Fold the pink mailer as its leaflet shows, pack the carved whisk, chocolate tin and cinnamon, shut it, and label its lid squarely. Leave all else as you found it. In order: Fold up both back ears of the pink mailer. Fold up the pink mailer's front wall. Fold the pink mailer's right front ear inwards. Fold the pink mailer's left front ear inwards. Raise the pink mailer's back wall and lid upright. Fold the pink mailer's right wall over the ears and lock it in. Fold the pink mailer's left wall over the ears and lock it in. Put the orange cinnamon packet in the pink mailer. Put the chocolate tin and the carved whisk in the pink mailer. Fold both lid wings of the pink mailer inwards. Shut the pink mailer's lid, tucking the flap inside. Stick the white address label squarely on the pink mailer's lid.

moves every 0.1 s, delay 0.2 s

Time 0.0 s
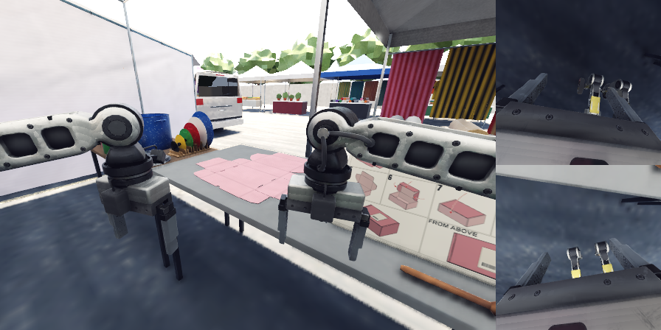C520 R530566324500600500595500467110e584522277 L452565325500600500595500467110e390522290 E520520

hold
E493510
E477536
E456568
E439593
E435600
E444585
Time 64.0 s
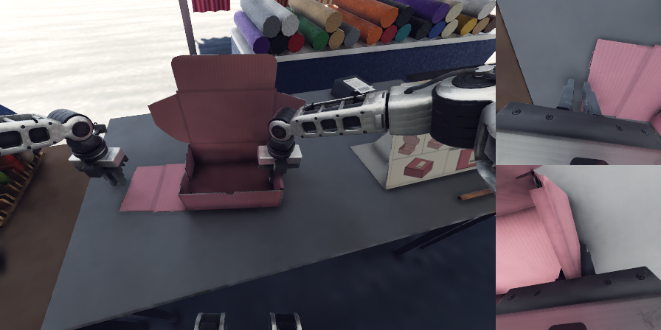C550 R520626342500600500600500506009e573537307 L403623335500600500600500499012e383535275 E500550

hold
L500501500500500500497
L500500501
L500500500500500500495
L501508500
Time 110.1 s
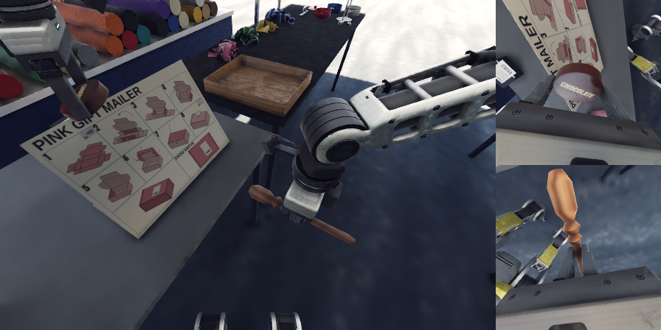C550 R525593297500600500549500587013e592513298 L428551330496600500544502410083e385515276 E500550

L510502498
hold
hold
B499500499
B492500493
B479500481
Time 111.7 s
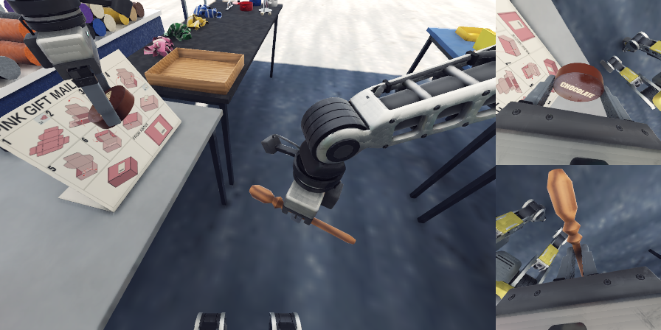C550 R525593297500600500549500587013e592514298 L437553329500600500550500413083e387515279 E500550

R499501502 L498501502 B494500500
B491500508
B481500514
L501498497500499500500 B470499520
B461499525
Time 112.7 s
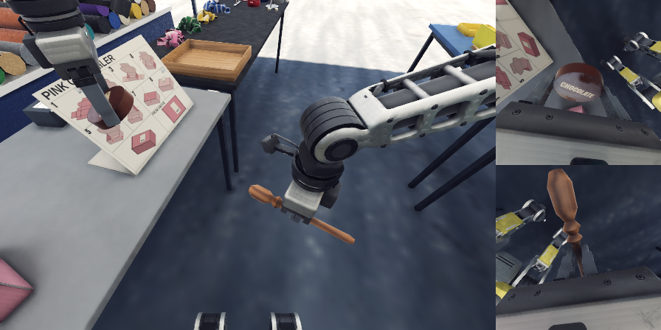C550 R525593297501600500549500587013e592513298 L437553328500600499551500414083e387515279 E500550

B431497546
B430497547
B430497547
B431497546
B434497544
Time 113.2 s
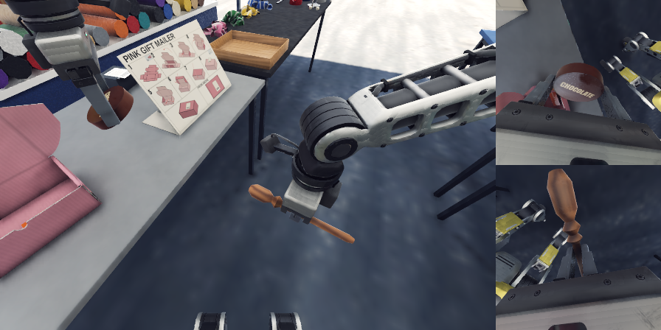C550 R524593297501600500549500587013e592514298 L437553328500600500551500414083e387515279 E500550

B438497541
B443498537
R500500500500500501500 B449499533
R500500500 B456499529
B464499524
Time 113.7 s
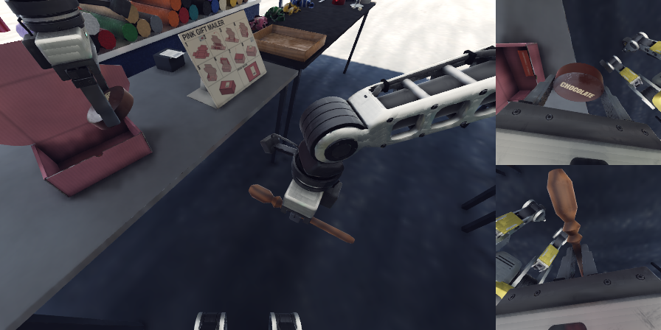C550 R525593297501600500549500587013e592513299 L437553328500600500551500414083e387515279 E500550

B473499518
R501501501 L501500502 B482500512
B491500506
B502500506
B513500513
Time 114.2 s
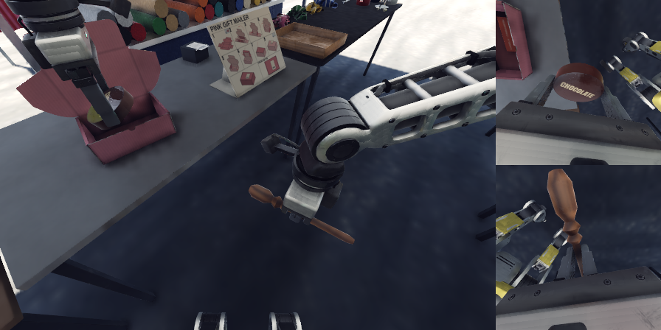C550 R525593297500600500549500587013e593514299 L437553328500600500551500414083e387515279 E500550

B524501525
L499500501 B534501538
R499500501 L498500500 B543502549
Le499496498 B552503559
B559504566
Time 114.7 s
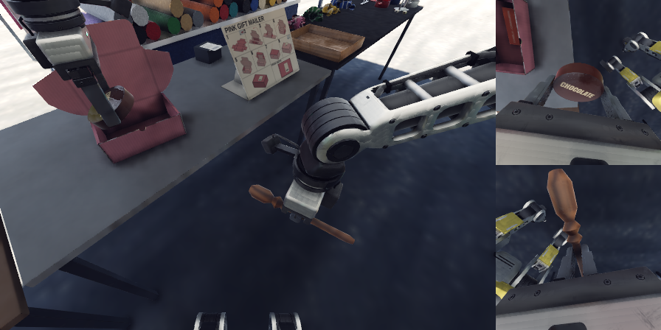C550 R525593297500600500549500587013e593514298 L437553328500600500551500414083e387515279 E500550

R499500501 B563504572
B566504575
B568505576
B568505576
L499500500 B565505573
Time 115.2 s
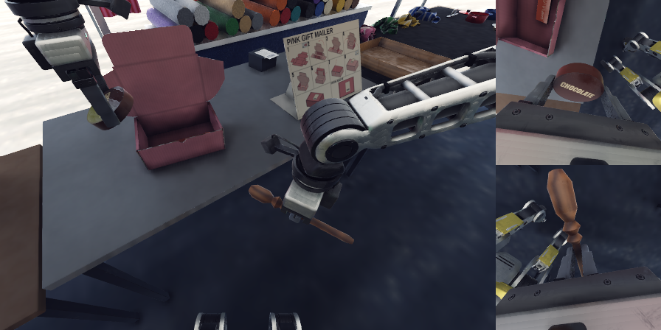C550 R524594297500600500549500587013e592514298 L436553328500600500551500414083e387515278 E500550

B560504568
B554503561
B547502553
B538502543
L501499499 B528501532
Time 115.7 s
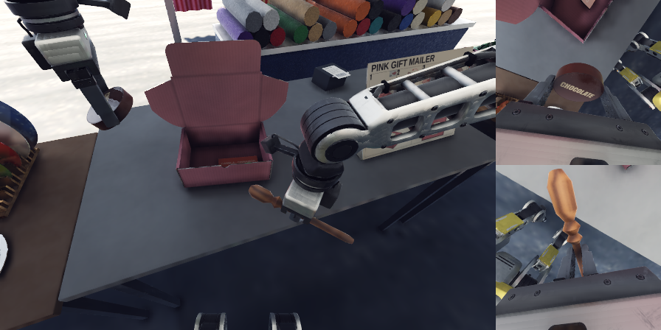C550 R524593297500600500549500587013e592514298 L436553328500600500551500414083e387515278 E500550

L501499499 B517500520
hold
L502499499
R501499498
L500499500
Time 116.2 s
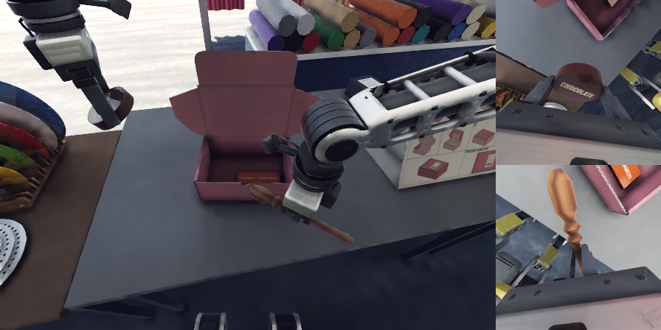C550 R524594297500600500549500587013e592514298 L437554328500600499551500414083e387515278 E500550

hold
hold
R500500500
hold
hold
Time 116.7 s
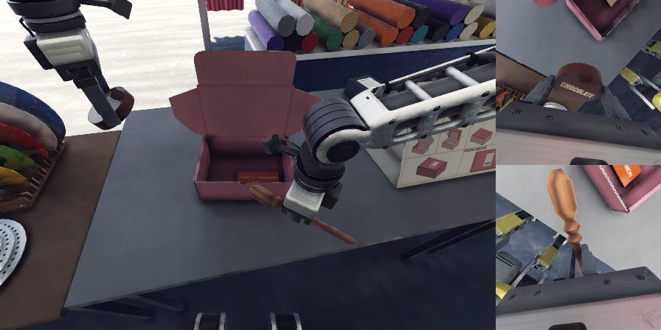C550 R525593297500600500549500587013e593514298 L437553328500600500551500414083e387515279 E500550

hold
R513500501 L510509503499500502500
R527500503 L521521506497500505500
R542500505 L532531509496500508500
R549500505 L537536511495501509500
R544500504 L540539512495501510500
R534500503e526502470 L541540513495500510500
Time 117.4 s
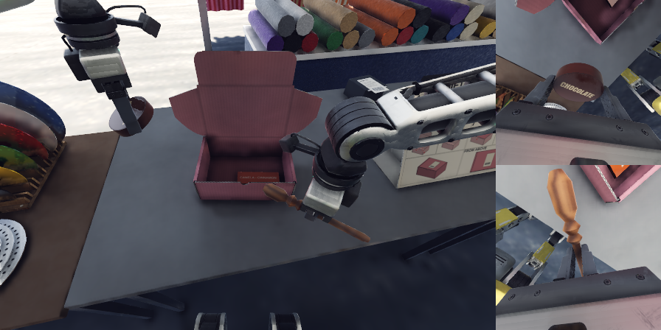C550 R535594298500600500549500587013e603515291 L444561331493600496551500414083e394516286 E500550

R519500502 L541540513495500510500e554512530
R506500501 L540540512495501510500
L541540512495501510500
L539541512495500509500
L530543509496500507500
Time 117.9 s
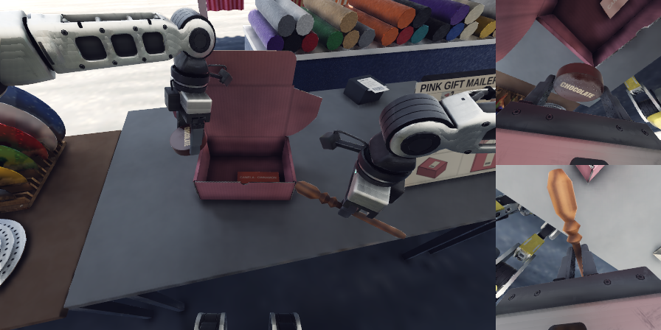C550 R550593300500600500549500587013e615516278 L466583338475596486550500413083e421523304 E500550

L519547506498501504500
L508550503e525527499
L502551502500500500500e517526496
L499545501
L499537500
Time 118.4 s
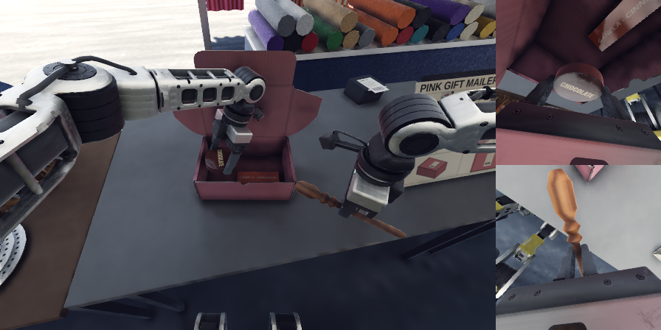C550 R550594300500600500549500587013e615516279 L480607342464591480549500413083e446538308 E500550

L500527500
L500519500
L500509500
L500503500500500500513
hold
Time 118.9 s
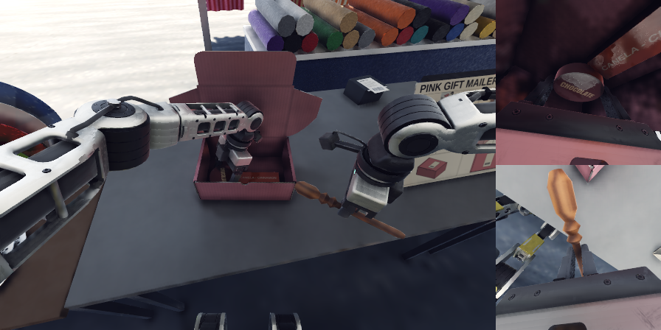C550 R550594300500600500549500587013e615516279 L480625342465591480549500413083e452548305 E500550

hold
hold
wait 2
R489500513502497500500 L500489500
R476501528504493499500 L500475500
R465501541505490498500 L499460501
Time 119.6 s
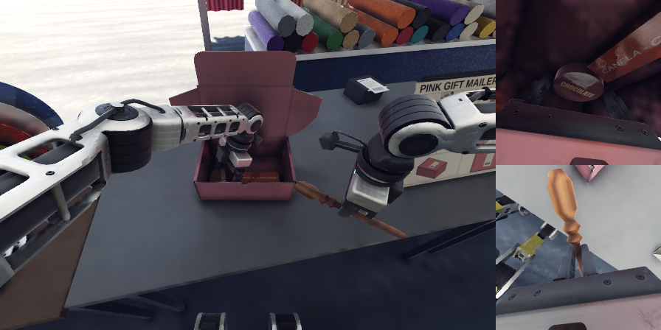C550 R550594300500600500549500587013e615516279 L480626342465591480549500413096e452549305 E500550

R459501548507489498500 L499451500e484469506
R456501551508488498500 L497444501500500499500e483464506
R455501551508487498500 L492445502501501497497
R454501551507487499500e452502526 L478455506503505488500
R454500552508487499500e451503522 L464466509505509478497
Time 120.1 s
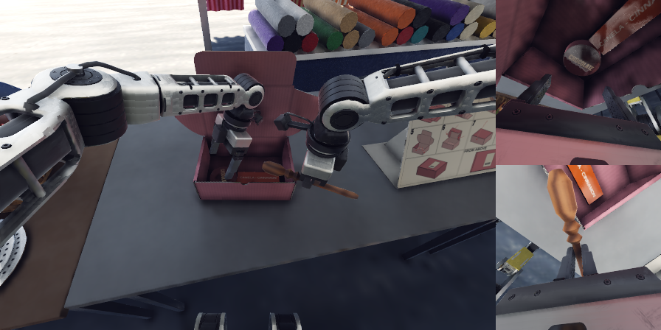C550 R531594321502599510533490594013e595515297 L479605342465592480549500413096e445535308 E500550

R454500553508487498500e451507518 L456472511506511473500
R455502552508488498500e451511514 L455473511506511472497
R460510547507489499500e452516511 L455472512506511473500
R465519541507490499500 L455472512507511473497
R479536525505493499500 L459475515507511473500
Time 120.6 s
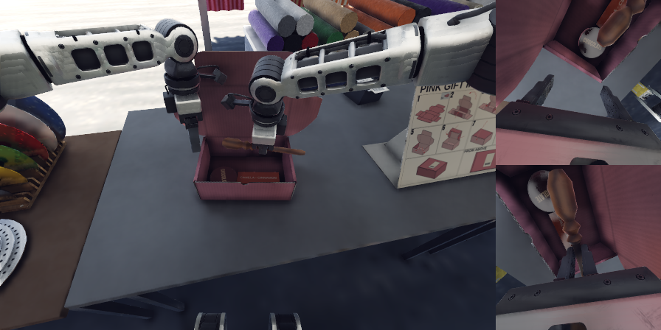C550 R507595348502597523510477597013e569518308 L461585346499600492534493406087e410526300 E500550

R493549510 L466479521506511473497
R501552503 L479487530506511473500
R502545501e492527498 L490495536507511474497
R501533500e493518498 L498501536506509478500
R500522500e494512498 L503503531505507483497
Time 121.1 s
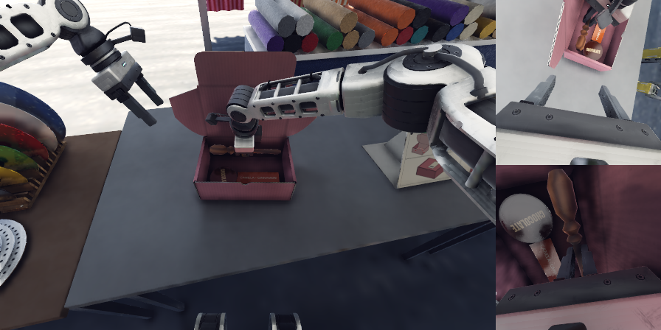C550 R497615359500596529500471596013e554534309 L442573357547588500511494401081e394531288 E500550

R500512500 L504502518503504490500
R501504500500500500516 L502502506501502497497
hold
L500500500500500501497
R500500500
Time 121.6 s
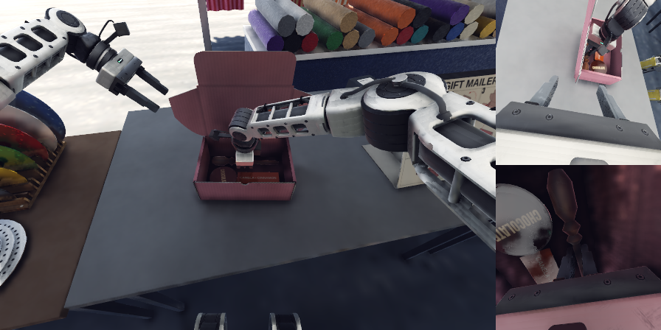C550 R497625359500596529500471596015e551540308 L442574369569573499499500400072e406535297 E500550

L500500500500500500497
hold
L500500500500500500497
hold
L500500500500500500497
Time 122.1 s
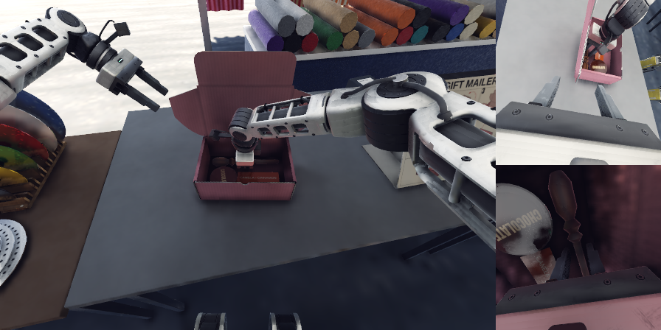C550 R497625359500596529500471596029e551540308 L442574369568573499499500400066e406535297 E500550

hold
L500500500500500500497
hold
L500500500500500500497
hold
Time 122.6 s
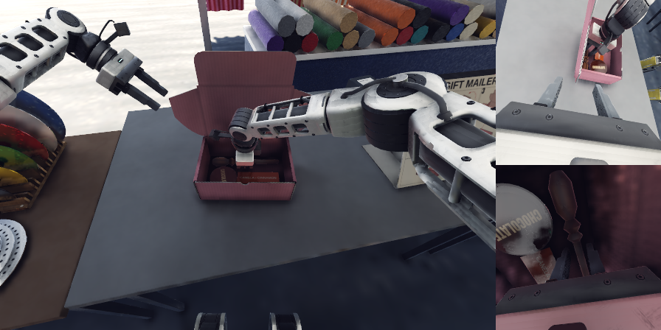C550 R497625359500596529500471596029e551540308 L442574369568573499499500400057e406535297 E500550

L500500500500500500497
hold
L500500500500500500497
R500498500
R500487500 L500500500500500500497
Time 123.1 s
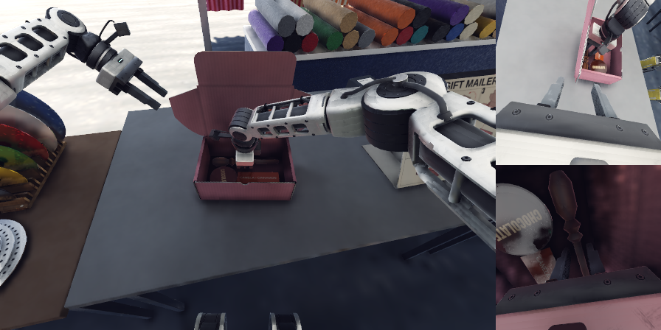C550 R497625359500596529500471596029e551540308 L442574369568573499499500400051e406535297 E500550

R500472500
R500454500
R502442500e513463502 Le500501500
R510438499499500500500e520460499
R520442496497500500503e525464497
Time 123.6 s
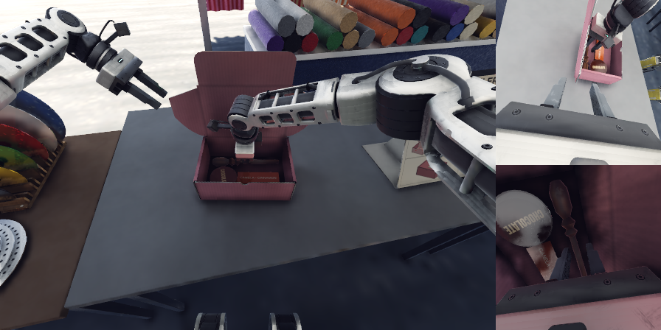C550 R497614359500596530500470596029e554533309 L442574369568573499499500400045e406535297 E500550

R536451494494500500500
R548458492493500500503
R555463490492500500500
R556463490492500500503e545482482
R556463491492500500500e541483480
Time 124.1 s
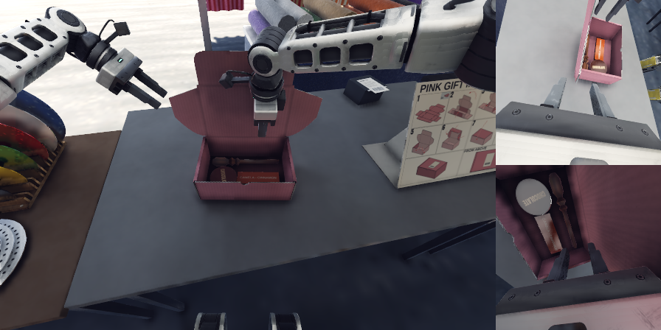C550 R511585357500597524500476597035e571515307 L442574369568573499499500400045e406535297 E500550

R555464494492500500504e535486480
R549470509491500500500
R539477526490501500500
R520489536491501499500 L500500501
R504500537494500499500
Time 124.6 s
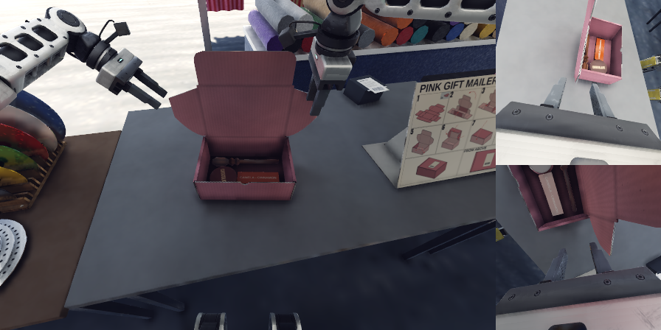C550 R539566355499600510500490600042e590508298 L442574369568573499499500400045e406535297 E500550

R497504523
hold
R500501501
hold
R500503501500500500496 L501502500500500500493
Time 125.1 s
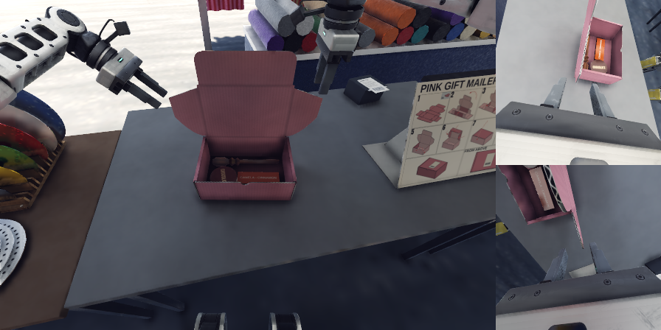C550 R544564368500600500500500600042e578511304 L442574369568573499499500400045e406535297 E500550

R500512501 L508509500
R500521501500500500489 L516518500500499500490
R500527502 L521523500
R501528502499500500484e499511502 L521524499500500500483
R501524501 L519520499
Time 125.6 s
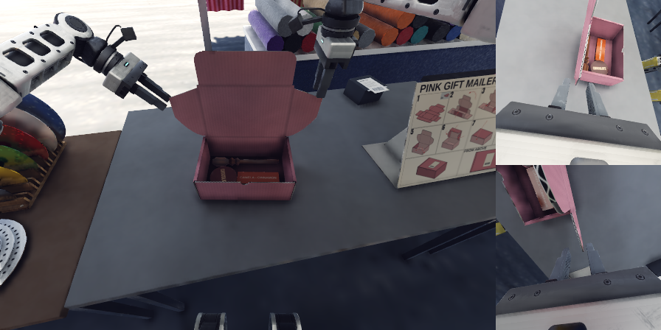C550 R544568369500600500500500600030e578514305 L445577369568573500499500400031e406537297 E500550

R500519500500500500486 L514516500500500500486
R500510500 L508509500
R500508500
hold
R499508500499501500500 L505506499499499500500
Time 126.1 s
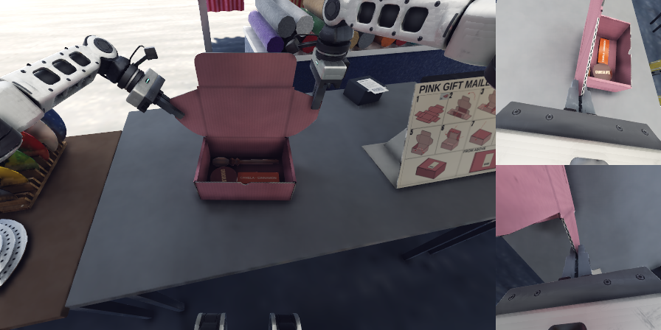C550 R544578369500600500501500600002e578518306 L453586369568573500500501400002e408542298 E500550

R499508496499508500500 L505506497499492500500
R498508491500516500500 L506506493499485501500e469502478
R496508486500523500500 L507507490500477501500e461501470
R495508484499529500500 L508507487499471501500e462497468
R492507483499532500500 L510507486499469501500e469493471
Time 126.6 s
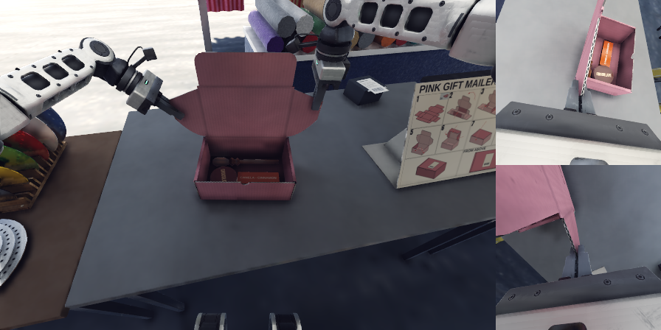C550 R544578368500600501512499599002e580517305 L453585368568573508512501401002e401542293 E500550

R491507484498532500500 L511507486498469500500e477489477
R489507486498530500500 L512507488498471500500
R489507487498528500500e500496499 L512507489498473500500
R488507489498528500500e497494500 L512507490498474500500e499504499
R487506490498529500500e495495501 L513507491497474500500e505518503
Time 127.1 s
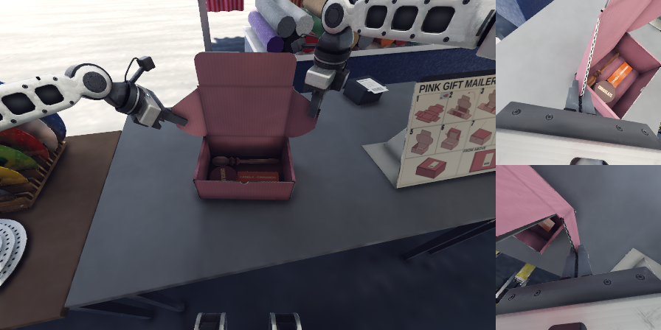C550 R541578360500600502562499579002e585514303 L456585362553573544563502422002e386537279 E500550

R485506491498530500500e493497502 L513507492498472500500e512521509
R484507491498531500500e492497503 L514507493498470500500e518518516
R483508491500532501500e493498503 L515508494500469499500
R482510490504532502500e497495500 L514509494504470499500
R484513488509530502500 L512512492509472498500
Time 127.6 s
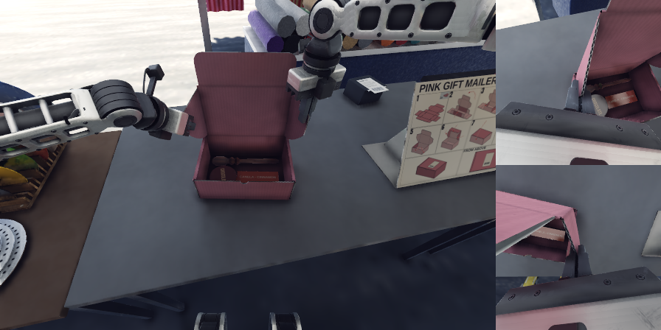C550 R534578354500600503593499536002e583511302 L462585357524572566594501465002e389544281 E500550

R487518486515524503500 L509515490515477497500
R492522483520516503500 L506518489520484497500
R498526482524507501500 L502520489523493498500
R501527482525501500500e500497499 L498521489525499500500e501524486
R503525485521497498500e501510503 L496518491522503503500
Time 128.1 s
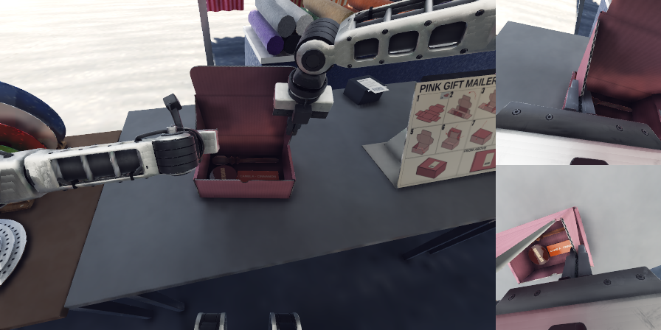C550 R526584347500596528600502491002e586506300 L468590352494551586600497509002e402558287 E500550

R504520488517495497500e508526504 L495514493517505504500
R503513493510496498500e507523503 L497508497510504503500
Re503510501 L499503499504501501500
hold
hold
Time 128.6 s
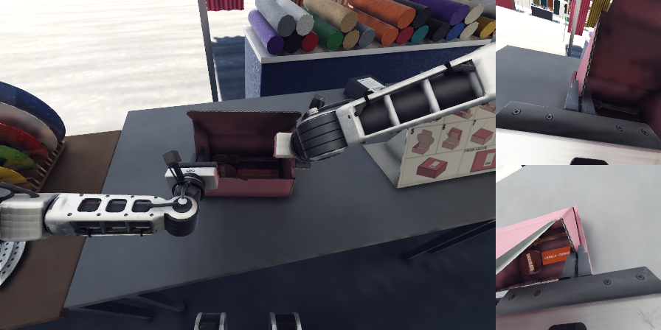C550 R527594340500579561600502497002e588512300 L467598347499518598600498502002e400566280 E500550

R500500498499500500522
R500497496499500500526
R500484488
R502472480499499500505
R508471482496493499500
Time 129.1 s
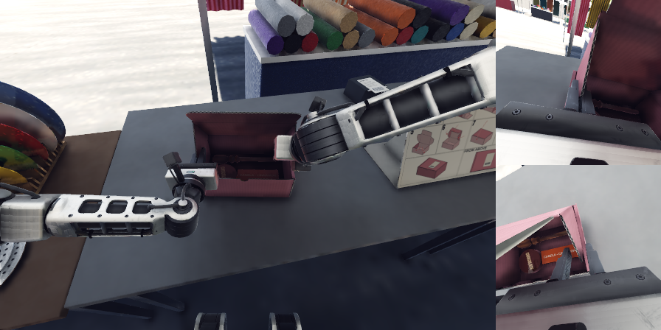C550 R527594340500580561600502498028e588512300 L467598347499518598600498502002e400566280 E500550

R515477490492486498504
R522483497488480497500 L500500500
R524486501486476497505e531486467
R521485505487473498500e524492472
R515483508488472498506e519504482
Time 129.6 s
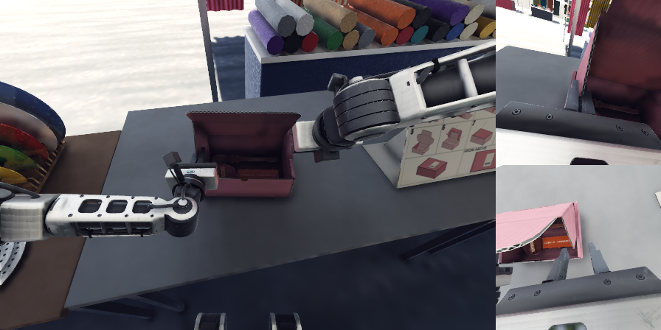C550 R533581333492586551599500516037e601503289 L467598347498518598600498502002e400566280 E500550

R508480512490471500500e512512493
R503479515491470501506
R498477517492469502500
R494477517492469502507
R490478516492469502500
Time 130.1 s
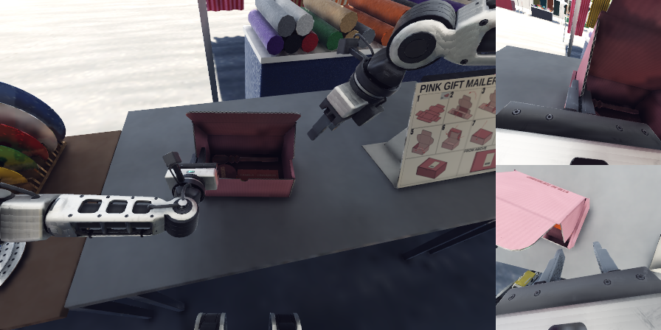C550 R540572338474594524579506561054e609505281 L467598347498518598600498502002e400566280 E500550

R484481515493470503508
R469485514496474502500
R452490513500479501507e454496530
R441494511502482500500
R439496510502484500507
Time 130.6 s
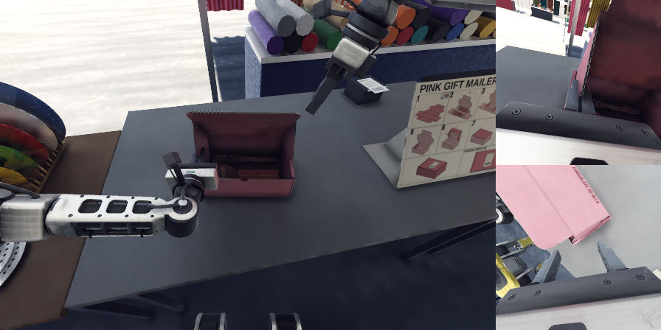C550 R532561346465594494536519591069e597507294 L467598347498518598600498502002e400566280 E500550

R441498508502485500500
R443500507502485500500e443504516
R458507497501489498500e459501508
R476515485501494495500
R492522479501497492500
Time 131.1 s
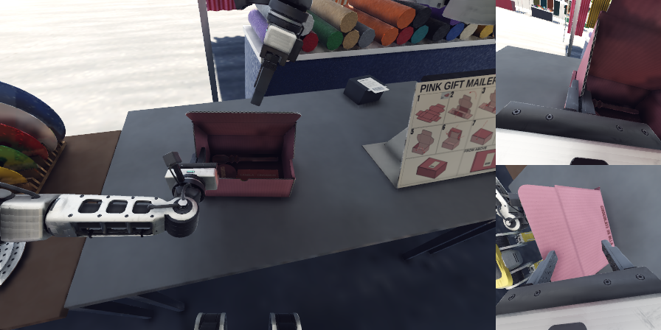C550 R501559351468594486506516598083e567508306 L467598347498518598600498502002e401566280 E500550

R498526480500498490500
R499532485500498489500
R499537491500498488500
R500536500502499488500e477509503
R500533507504499488491
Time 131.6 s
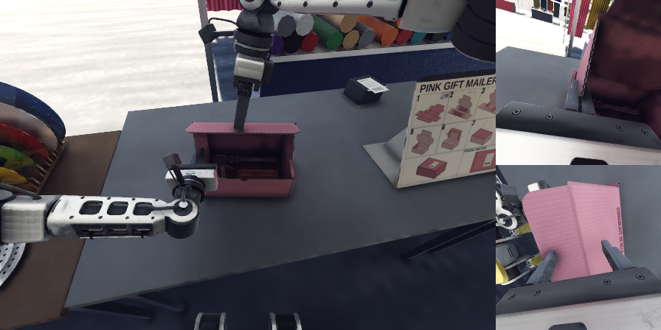C550 R494570342484597485500516599083e560509307 L467599347498517599600498502002e401567280 E500550

R500524509508500492500
R501514508512500497500
R502511506514500500500
R502508506514501500491
R501506507514501500500
